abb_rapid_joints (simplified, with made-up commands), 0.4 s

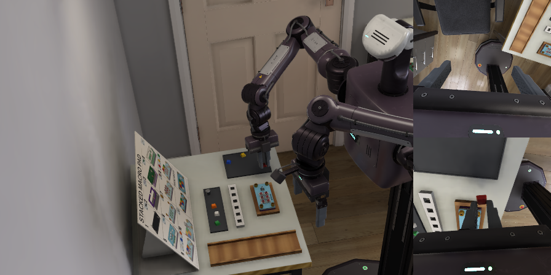R joints 81 95 -109 123 -61 -5 25, 294 -356 74, 0 17 -98, -100 2 0, 15. L joints 161 35 -130 112 -80 52 151, 402 192 443, 0 0 -100, 0 -100 0, 110. Torso joints 775. Base. Camera 877 1077 1532, -20 -74 -65, -94 33 -9
T_ROB_R: MoveAbsJ [80.9,95.3,-108.5,123.0,-61.5,-4.9,25.2], v10, fine, tool0;
T_ROB_R: g_MoveTo 15.5;
T_ROB_L: MoveAbsJ [160.6,35.0,-130.3,111.9,-80.3,52.2,150.6], v10, fine, tool0;
T_ROB_L: g_MoveTo 110.0;
Set_torso [775.0];
Set_base [0.0,0.0,0.0];

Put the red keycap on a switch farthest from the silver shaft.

T_ROB_R: MoveAbsJ [81.6,76.3,-108.6,124.2,-60.3,-10.3,52.1], v300, fine, tool0;
T_ROB_R: g_MoveTo 15.3;
T_ROB_L: MoveAbsJ [160.6,35.3,-130.1,112.3,-80.1,52.0,151.0], v10, fine, tool0;
Set_torso [776.6];
Set_base [0.1,0.0,0.0];
